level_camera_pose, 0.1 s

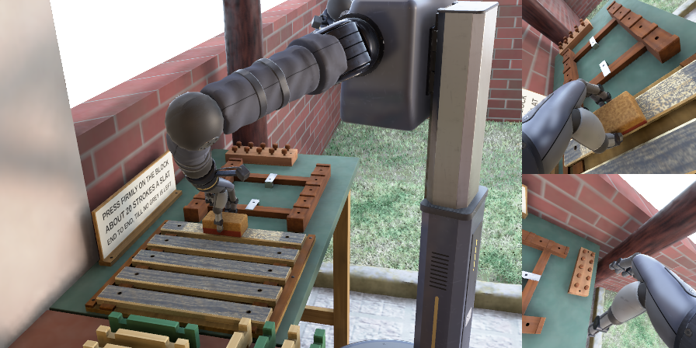R 111 406 1679, 0 100 0, -83 0 55, 96, tips 15 -12 123, 21 106 124, 4 106 125, -13 107 122, -28 104 102. L -122 648 1243, -1 100 0, -29 0 -96, 48, tips 14 -14 124, 24 -77 125, 7 -77 125, -10 -43 56, -22 -42 51. Base. Camera 691, -2 39 92, 100 5 0
R528602670500600500417500555096t500500500i500500500m500500500r500500500l500500500 L469662561499600500471500404048t500500500i500500500m500500500r500500500l500500500 B500500500

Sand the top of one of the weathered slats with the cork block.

L477664558500600500470500404033t507456485i498522495m500522493r500501500
